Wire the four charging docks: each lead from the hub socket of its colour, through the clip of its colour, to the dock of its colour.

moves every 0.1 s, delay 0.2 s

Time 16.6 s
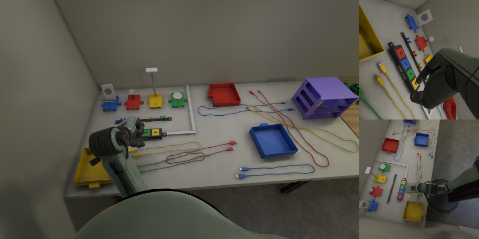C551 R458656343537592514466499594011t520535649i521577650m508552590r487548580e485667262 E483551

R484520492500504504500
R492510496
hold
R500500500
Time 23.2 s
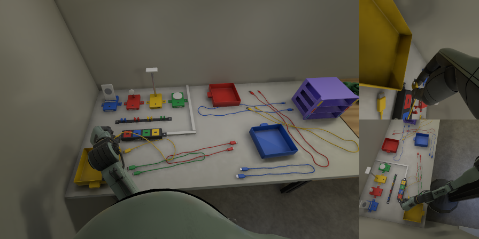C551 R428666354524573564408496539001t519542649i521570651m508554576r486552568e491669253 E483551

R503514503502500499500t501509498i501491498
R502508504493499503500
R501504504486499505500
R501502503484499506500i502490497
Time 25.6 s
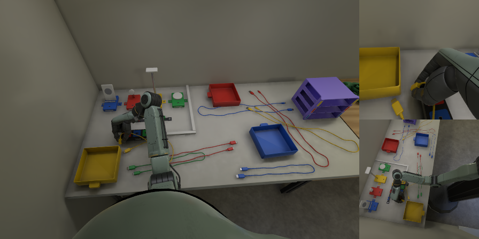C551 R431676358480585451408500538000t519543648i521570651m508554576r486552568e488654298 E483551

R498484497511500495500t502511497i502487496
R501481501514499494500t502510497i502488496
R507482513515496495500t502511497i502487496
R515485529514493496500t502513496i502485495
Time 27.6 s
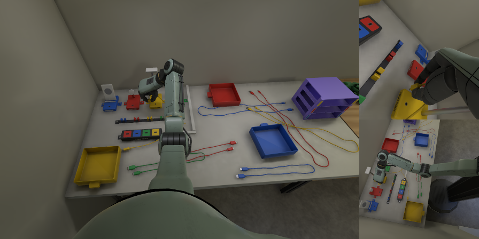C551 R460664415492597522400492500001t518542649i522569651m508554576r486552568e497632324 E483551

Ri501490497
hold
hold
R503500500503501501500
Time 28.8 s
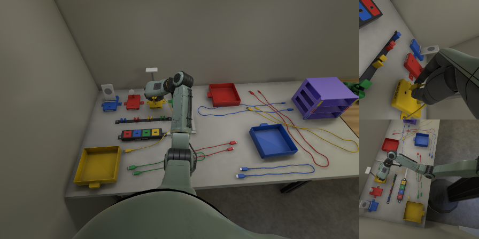C551 R467666417485588545402481504001t519541649i522569651m508554576r487551568e502644312 E483551

R500504501
R500503500
hold
hold
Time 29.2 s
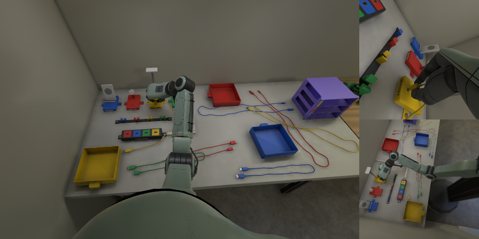C551 R467668417484587547402480504001t519541649i522569651m508554577r486551568e502645311 E483551

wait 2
R500501500
hold
R500501500
R501501500
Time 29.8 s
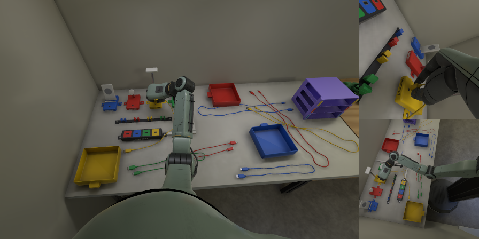C551 R467669417484587547402480504001t519541649i522569651m508554577r486551568e502645311 E483551

R502501499
R502501499
R502501499
hold
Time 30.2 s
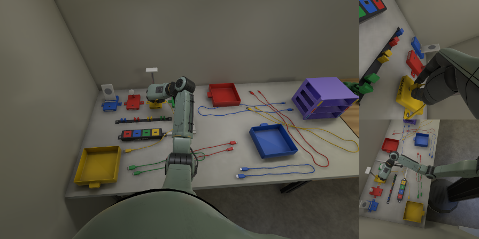C551 R468669417484587547402480504001t519541649i522569651m508554577r486551568e503645311 E483551

R501501499
R500501500
R499501502495501499500t501512497i501488496
R498501505491501497500t502513497i502486496r500500499
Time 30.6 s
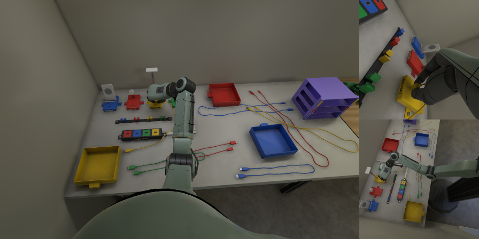C551 R468669417484587547402480504001t519542649i522569651m508554577r486551568e503645310 E483551

R498501506490497496500t502512497i502488496m500500499
R498501506489493496500t502511497i502489497
R497502505489494495500t502512497i502487496
R497502505489498496500t502514496i502485495r500501500
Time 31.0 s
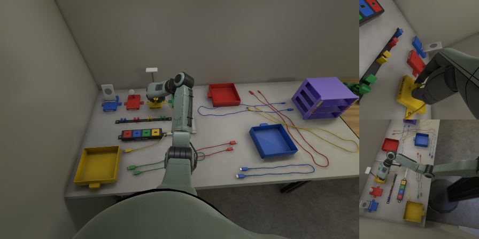C551 R467669418487593535401485504001t518542649i522569651m508554576r487551568e502636320 E483551

R498502503493501497500t502515495i502484494
R499503501498502499500t503517495i503482494
Rt503519494i503481493
hold
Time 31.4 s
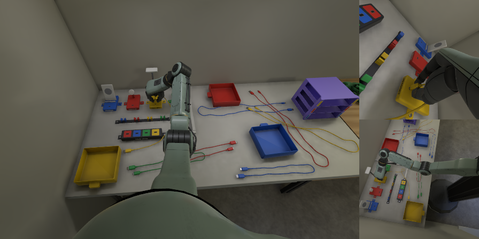C551 R467669419491597523401490503001t518542649i522569651m508554576r486552567e501630325 E483551

Rt503518494
hold
Rt504521493i504479492
R500503501500499500500t504525491i504475490
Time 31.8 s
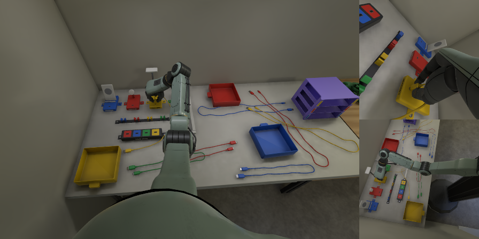C551 R467669419491597523401490504000t517542649i522569651m508554576r486552567e501630325 E483551

R500504501500498500500i504474489
R500504500500501500500
R499504499500505500500t505525491
R499504499500507500500
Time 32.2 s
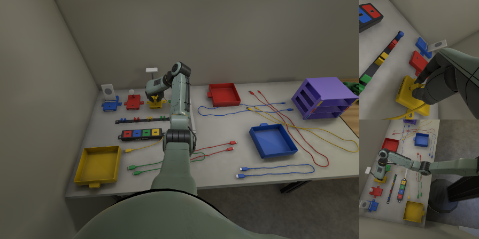C551 R467670420491597523401490502000t517543649i521569651m508554576r486552567e501630326 E483551

R500504498500506500500
R501504499500504500500
R501505500500501500500
R501505501500497500500
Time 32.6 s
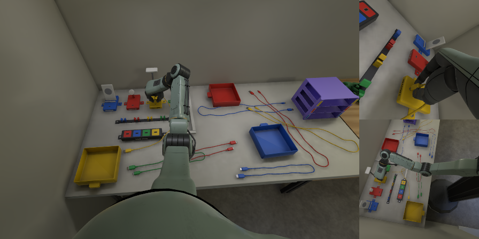C551 R467670419493597524401490511000t516543649i521569651m508554576r486552567e500633323 E483551

R502504501500494500500
R501504502500494499500
R500504502500494499500
R500505500500498500500
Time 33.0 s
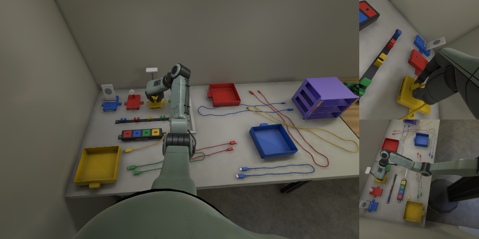C551 R467670419491597524401489506000t517543649i521569651m508554576r486552567e501631325 E483551

R500505499500503500500
R500505498500505500500
R500505498500505500500
R501505499500499500500
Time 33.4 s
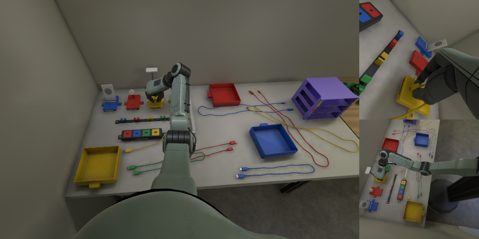C551 R466670419491597524401490506000t516543649i522569651m508554576r486552567e500631324 E483551

R502506500499493499500
R502506501499497499500
R502506501500503500500
R501506500500504500500
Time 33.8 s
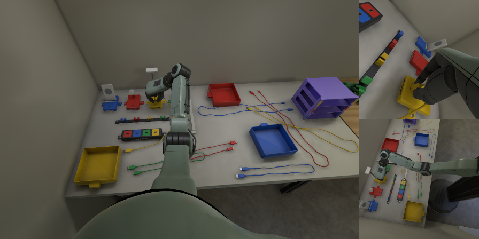C551 R467670419491597523401490503000t516543649i522569651m508554576r486552567e501630326 E483551

hold
hold
hold
R500505500
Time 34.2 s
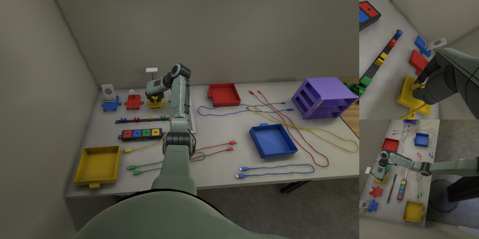C551 R467670420491597524401490507000t516543649i522569651m508554576r486552567e500631325 E483551

R501506500
R501507500
R501508500
R502510499499502499500
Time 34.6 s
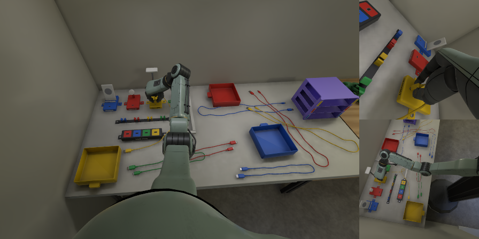C551 R466670420491597524401490507000t516543649i522569651m508554576r486552567e500631325 E483551

R502511499499503499500
R502512499
R502513499500501500500
R502514499
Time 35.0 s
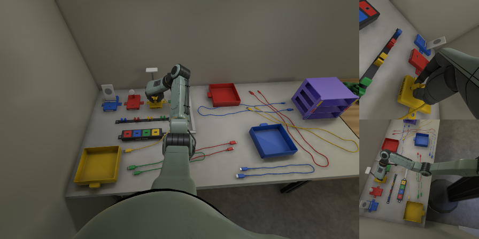C551 R467671420492597524401490509000t516544648i522569651m508554576r486552567e500632324 E483551

hold
R501510500499500499500
hold
R502510500
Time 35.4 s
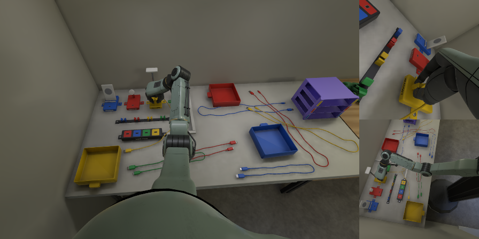C551 R467672420492597525401489510000t515544648i522570651m508554576r486552567e500633323 E483551

hold
R501507500t506516495i503481493m500500502r500499503
R500504501t505502498i501496497m500499505r500497508
R500502501499495500500t504492500i499507499m500497510r500499508
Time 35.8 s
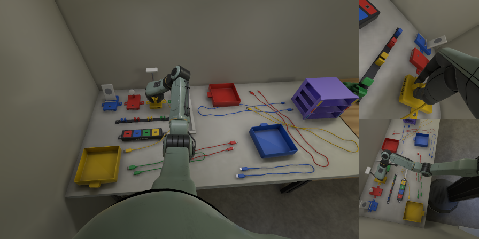C551 R467672419492597524401490510000t515544648i522570651m508554576r487552568e500633323 E483551

R500500500500491500500t504490500i499508499m500499511r500497508
R500495499500494500500t503490501i499508500m499500510r500499506
R500490498500498500500t500496501i499504500m499501508
R500483495502498499500i500501500m499501506
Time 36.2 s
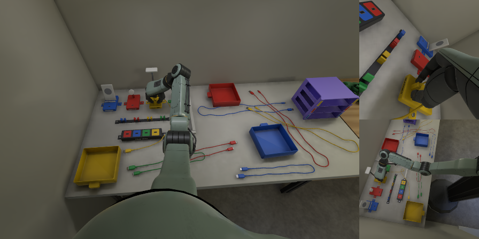C551 R467671419491597523401490502011t520535648i521578650m508552587r487548578e501630325 E483551

R501477493504496498500i500499500m500501502
R503473490506493496500m500500499
R505472488509491494500m500500498
R505476489508491495500m500500498
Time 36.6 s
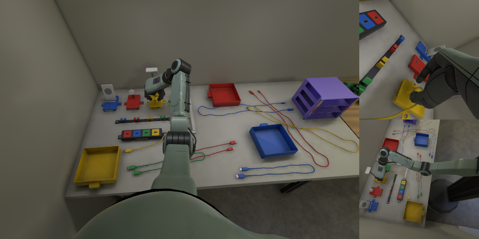C551 R467661416492596528400493495013t519534649i521579650m508553592r487549580e500631324 E483551

R503482491506493497500
R502491496503496498500
hold
hold
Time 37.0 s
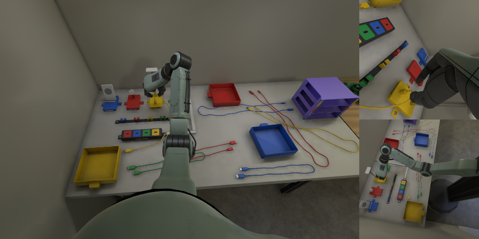C551 R469653413494593537401500484012t519534649i521578650m508553590r487549580e500633323 E483551

R499500500
hold
hold
R509504492504497501500
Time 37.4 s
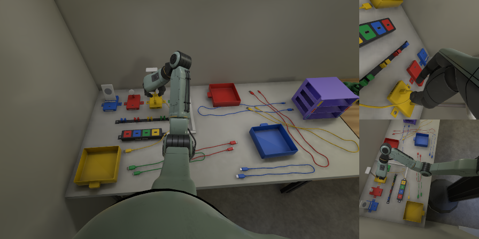C551 R469653413494593537401500484012t519534649i521578650m508553590r487549580e500633323 E483551

R519510484509493503500
R530516476514490505500
R537519470517487506500
R540521468517486507500
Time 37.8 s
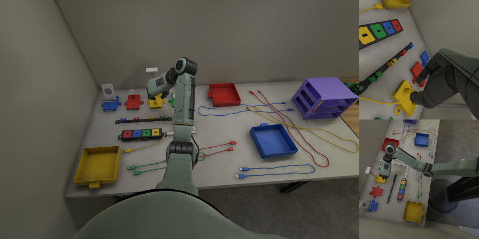C551 R477657407486587548403499475012t519534649i521578650m508553590r487549580e506641314 E483551

R539521470516487508500
R532519476513489507500
R523514482509492505500
R512507491505496503500
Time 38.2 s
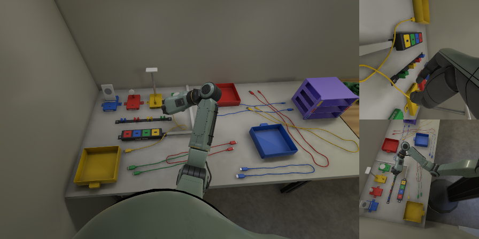C551 R492664395467570563410497456012t519534649i521578650m508553590r487549580e514652299 E483551

hold
R500501500
hold
hold
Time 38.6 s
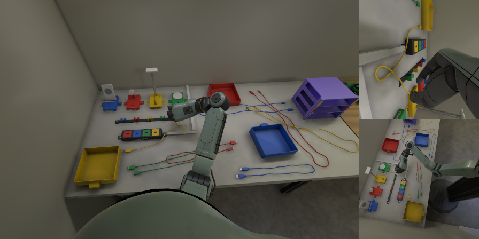C551 R495666392463566565412496453012t519534649i521578650m508553590r487549580e516654296 E483551

hold
R497507503500501500500
R495515505500502499500
R496518506500503499500
R497517505500503500500
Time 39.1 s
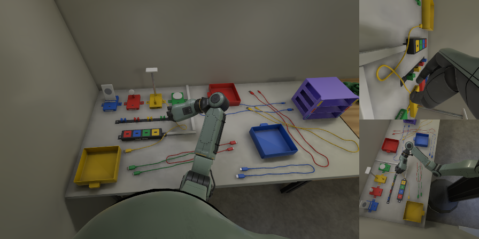C551 R494669394464567565411497454012t519534649i521578650m508553590r487549580e515654296 E483551

R498513503
R500508501
R500504500
hold
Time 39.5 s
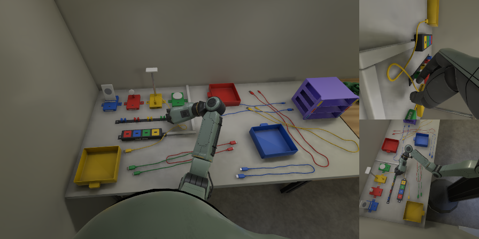C551 R493675395465567566410497456012t519534649i521578650m508553590r487549580e514655295 E483551

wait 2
Rt500505499i500497500
Rt500506499i500496500
Rt500506500i500496500
Ri500495500
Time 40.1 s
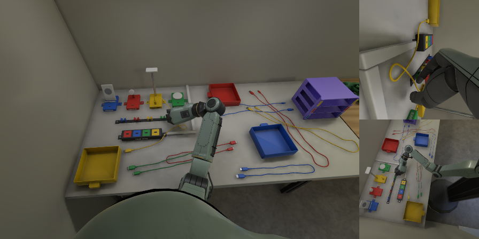C551 R493676395466567566410497456010t519536649i521577650m508553590r487549580e514655295 E483551

Rt500503500i500495500
Rt500504500i501495500
Rt500505500i501495500
Rt500504500i501495500
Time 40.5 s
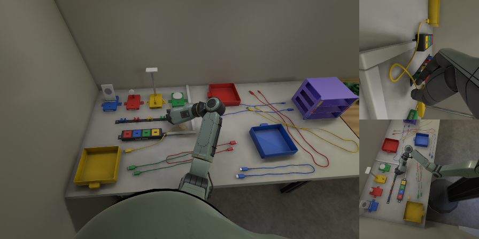C551 R493676395466567566410497456002t520541649i521571650m508553590r487549580e514655295 E483551

Rt500505500i500495500
Rt500505500i500495500
Rt500505500i501495500
Rt500507499i501493498
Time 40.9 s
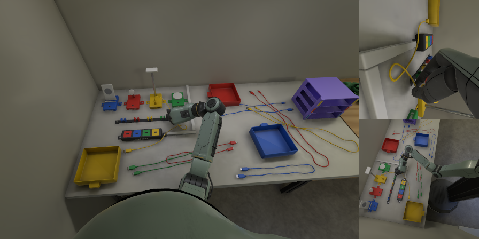C551 R493676395466567566410497456000t520545649i522566651m508553590r487549580e514655295 E483551

Rt500508499i501496499
Rt500510497i501493498m500500499r500500499
Rt501514495i502489496m500499496r500500496
R498498499499500500500t501516494i502484494
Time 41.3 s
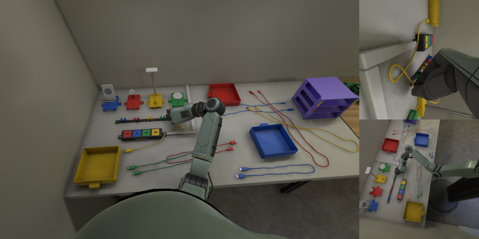C551 R493676395466567566410497456000t520547650i522564651m508553590r487549580e514655295 E483551

R493494498497502499500i502485495m500500496r500500496
R486490497495504497500m500500496r500500497
R478487496492506496500m500500496r500500497
R473486495489507496500m500500496r500500497
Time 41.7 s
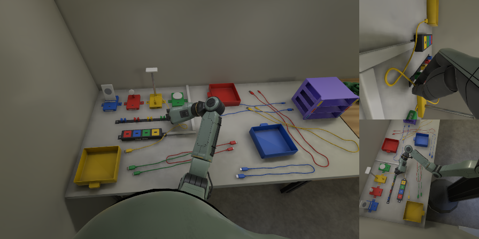C551 R491674395468569565409497459000t520549649i522563651m508552585r487549576e512655294 E483551

R470488495488508496500m500500496r500501497
R469490495488508496500m501500496r500501497
R469493495488508496500m501500497r500501497
R469497495487508496500m500501497r500501497
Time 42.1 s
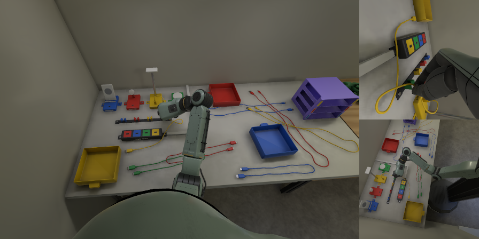C551 R480669392480581555405497470000t520548649i522562650m508552580r487549572e506655297 E483551

R470501495487508497500
R472504495489508498500m500501498r500501498
R479505496491506499500m500501499r500501499
R487504498494504499500
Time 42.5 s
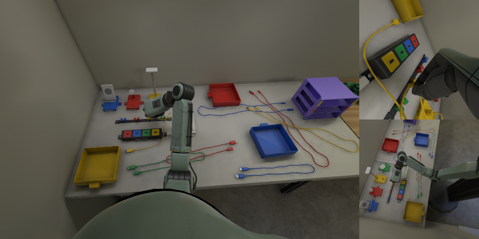C551 R466669389491591540402498483000t520548649i522562650m508553576r487551568e499653299 E483551

R494502499
hold
hold
hold
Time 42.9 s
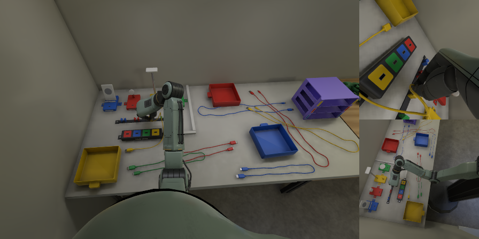C551 R461670388495594533401499488000t520548649i522562650m508554576r487551568e497653300 E483551

R501503500
R500506500
R500508500
R500510500
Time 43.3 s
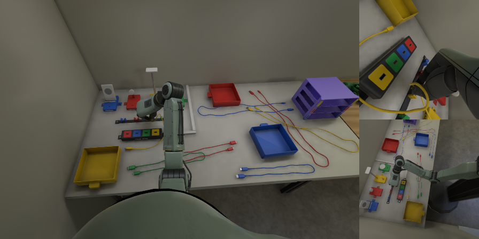C551 R462671388495594534401499488000t520548649i522562650m508554576r487551568e497653300 E483551

R499509500
R499507500
R500505500
R501505500
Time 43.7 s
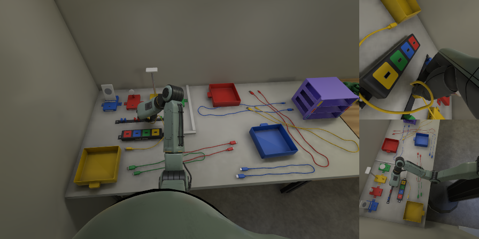C551 R461675388494594534401499488000t520548649i522562650m508554576r487551568e497654298 E483551

R501504500
R501503500
R501502500
R501502500
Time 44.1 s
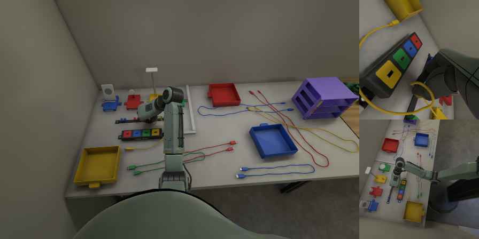C551 R462677388495594534401499488000t520548649i522562650m508554576r487551568e497654298 E483551

R502501500
R503500500
hold
R501501500
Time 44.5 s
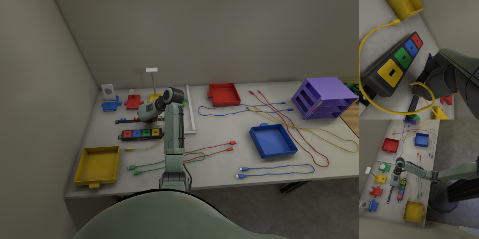C551 R462678388495594534401499488000t520548649i522562650m508554576r487551568e498655298 E483551

hold
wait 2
Rt500506497i501495498m500499503r500499502
Rt500490500i499512501m500498508r500497507
Rt499480500i497524501m500499508r500498508
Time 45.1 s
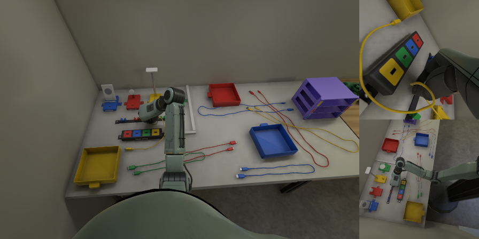C551 R463678388495594534401499488000t520548649i522563650m508554576r487551568e498655298 E483551

Rt500479499i497523499m500500507r500499507
Rt500485499i498520498m500500506r500500506
Rt500494499i498512497m500499504
Rt500497500i499502500m500500503
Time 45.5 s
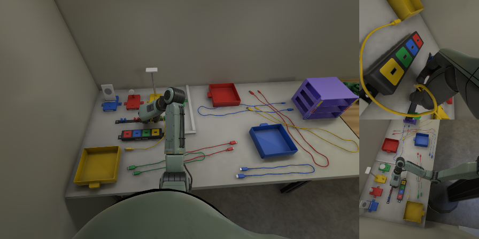C551 R463678388494594534401499488022t519528648i520586650m508552586r487549577e498655297 E483551

Ri500497501m500500502
Rt501499501i501495502
hold
R500500500i500498500
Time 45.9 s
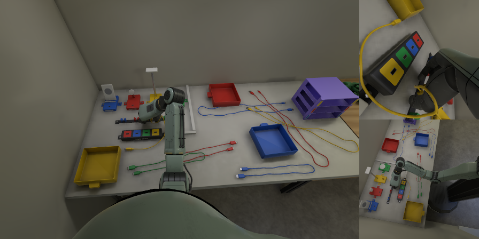C551 R463678388495594534401499488025t519526648i519588650m508552589r487549579e498655298 E483551

R500500500
Rt501500500
hold
R500498500
R500495499t501501500
R500490498t500501500
R500485497
